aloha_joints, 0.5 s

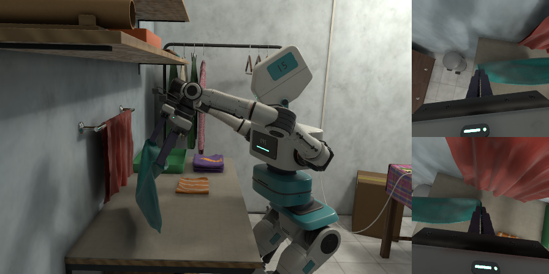R joints 121 26 -93 73 -89 95 60, 603 -177 1043, 43 -8 -90, -25 -97 -3, 4. L joints 124 20 -105 56 -74 82 30, 656 162 1043, 43 -6 -90, -8 -100 3, 4. Torso joints 203. Base. Camera 920 1198 1349, -37 -90 -20, -93 38 3
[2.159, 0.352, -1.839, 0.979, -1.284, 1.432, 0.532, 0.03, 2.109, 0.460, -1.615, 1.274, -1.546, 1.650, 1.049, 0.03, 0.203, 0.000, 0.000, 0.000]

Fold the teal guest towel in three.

[2.134, 0.369, -1.848, 0.979, -1.301, 1.402, 0.512, 0.00, 2.071, 0.476, -1.623, 1.243, -1.570, 1.599, 0.950, 0.05, 0.203, 0.000, 0.000, 0.000]
